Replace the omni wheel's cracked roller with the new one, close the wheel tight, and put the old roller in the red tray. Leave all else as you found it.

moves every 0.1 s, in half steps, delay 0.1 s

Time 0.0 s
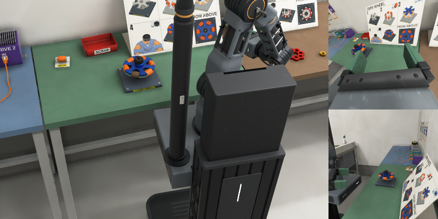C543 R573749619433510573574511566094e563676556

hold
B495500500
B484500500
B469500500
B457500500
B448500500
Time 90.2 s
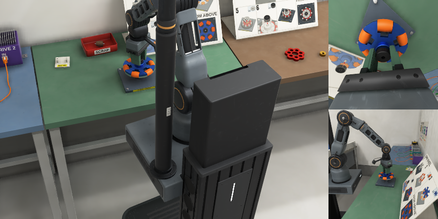C543 R482782624501600499433500426033e514680565

R500500500502616499500
R500500500499618498500
R500500500499614498500
R500500500501616497500
R500500500501616497500
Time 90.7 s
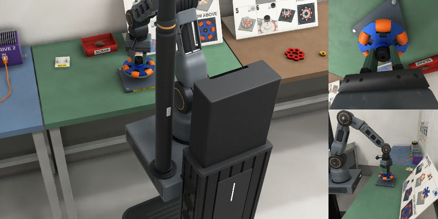C543 R482782624500600499404501527033e514680565

R500500500499614498500
R499500498500618500500
R499500498499616498500
R500500500499616498500
R500500500500618500500
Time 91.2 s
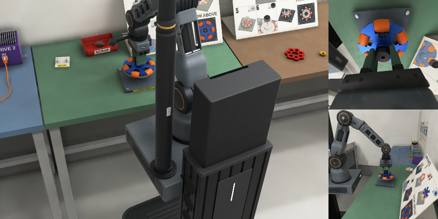C543 R482782624501600500481501598033e514680565

R500500500500616500500
R500500500500604500500
R500500500500586500500
R498500501500558500510
R498500501500526500508
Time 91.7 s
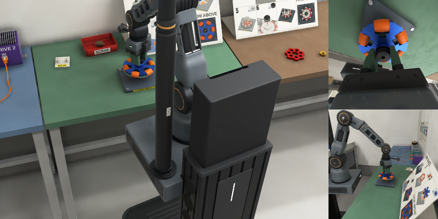C543 R482783624501600500570500572033e514680565

hold
R500500500500500500500
hold
R500500500
R500500500500484500500
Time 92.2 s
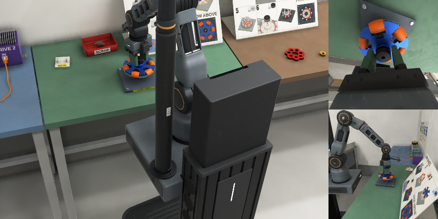C543 R482783624501600500574500567041e514680565

R500500500500454500500
R500500500500424500500
R500500500500402500500
R500500500500388500500
R500500500500384500500
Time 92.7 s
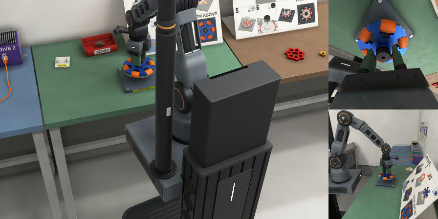C543 R482783624501600500519500598041e514680565

R500500500500384500500
R500500500500386500500
R500500500499384498500
R500500500499384498500
R500500500498386501500
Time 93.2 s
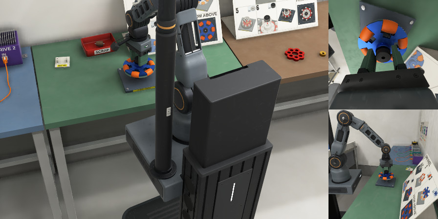C543 R482783624501600500420501560041e514680565

R500500500498384501500
R500500500500384500500
R500500500500386500500
R500500500500384500500
R501500502500384500500
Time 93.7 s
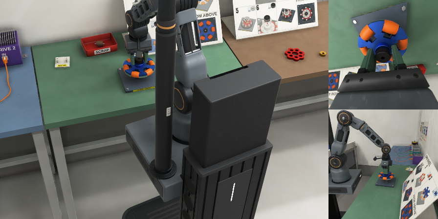C543 R482783624501600500411501455041e514680565

R500500500500384500500
R500500500500386500500
R500500500500386500500
R500500500500384500500
R500500500500384500500
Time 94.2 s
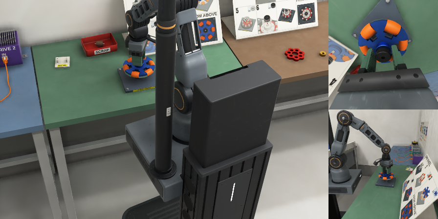C543 R482783624501600500501500400041e514680565

R500500500500384500500
R500500500499396498500
R500500500499412498500
R500500500500440500460
R500500500501474502500
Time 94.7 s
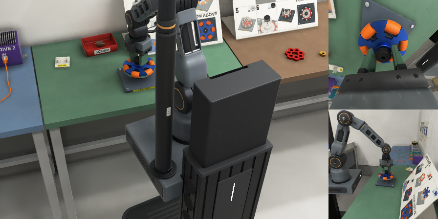C543 R482783624501600499582498443041e514680566

hold
hold
hold
hold
hold
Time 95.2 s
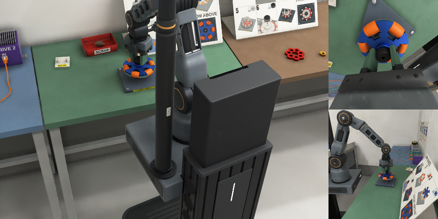C543 R482783624501600500585499448032e514680565

hold
R500500500500530500500
R500500500500562500500
R500500500500588500500
R500500500500608500500
R500500500500614500500
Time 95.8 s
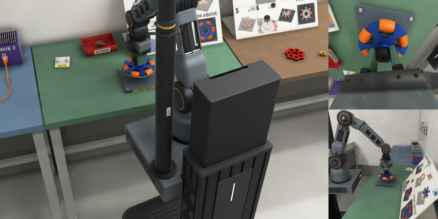C543 R482783624501600500537499407032e514680566

R500500500500616500500
R500500500500618500500
R500500500500618500500
R500500500500616500500
R500500500500614500500
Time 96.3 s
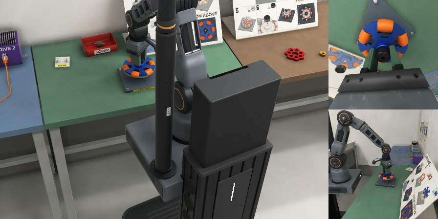C543 R482783624501600499433500426032e514680566

R500500500500614500500
R500500500500616500500
R500500500500616500500
R500500500500616500500
R500500500500616500500
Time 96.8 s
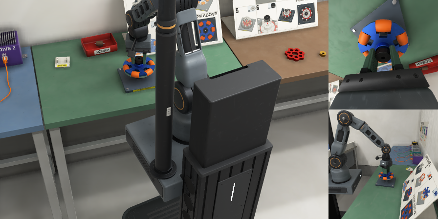C543 R482783624501600499404501527032e514680566

R500500500500616500500
R499500498500616500500
R499500498500616500500
R500500500499618498500
R500500500499616498500
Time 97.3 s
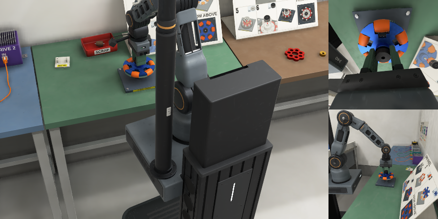C543 R482783624501600500481501598032e514680566

R500500500500616500500
R500500500500612500500
R500500500500598500500
R500500500500576500510
R500500500500542500509
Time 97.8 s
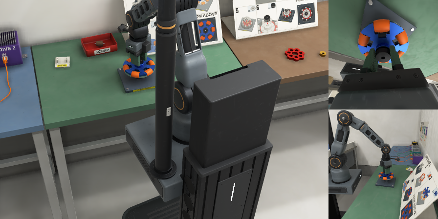C543 R482783624501600500570500572032e514680566

hold
hold
hold
hold
R500500500500496500500
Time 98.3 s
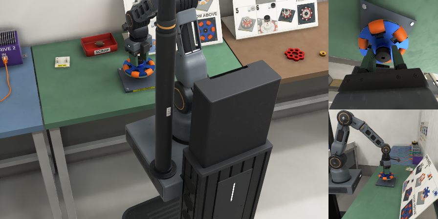C543 R482783624501600500573500568041e514680566

R500500500500470500500
R500500500500440500500
R500500500500414500500
R500500500500394500500
R500500500500384500500
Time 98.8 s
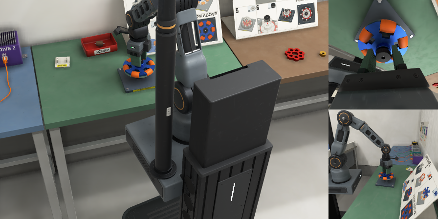C543 R482783624501600500519500598041e514680566

R500500500500384500500
R500500500499386498500
R500500500499384498500
R500500500498384501500
R500500500498384501500
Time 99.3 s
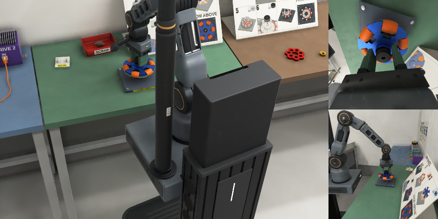C543 R482783624501600499420501560041e514680566

R500500500500384500500
R500500500500384500500
R500498500500384500500
R500498500500386500500
R500500500498384501500
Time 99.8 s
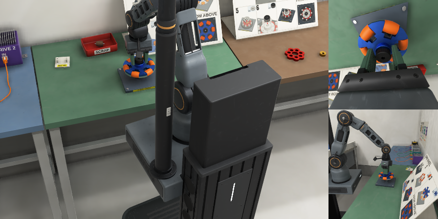C543 R482783624501600500410501456041e514680566

R500500500498384501500
R501500502500384500500
R500500500500384500500
R500500500500384500500
R500500500500384500500
